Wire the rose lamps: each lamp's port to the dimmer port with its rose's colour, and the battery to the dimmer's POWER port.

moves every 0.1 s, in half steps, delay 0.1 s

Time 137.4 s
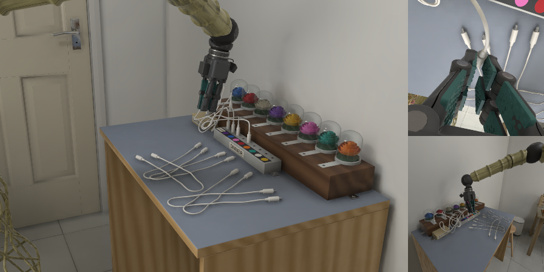C521 R507609613484598493542500409011e466506520

R595476507519498460500
R591500515518498461500e498494491
R584528523519500462500e503512500
R567548524518500465500e505518506
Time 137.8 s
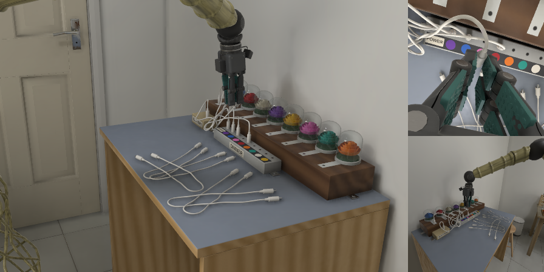C521 R525605614509599505543500410011e465501516

R550550522515500468500e505518509
R531540514510500477500
R517524509507500487500
R508514504
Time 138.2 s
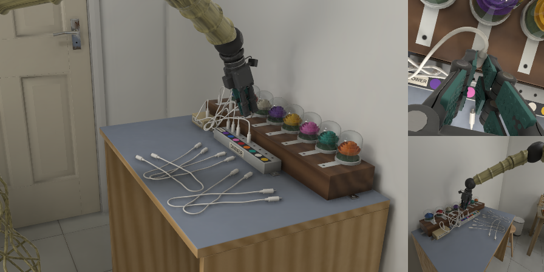C521 R537615619532594516543501410011e466505517

R501506502500500497500
hold
hold
hold
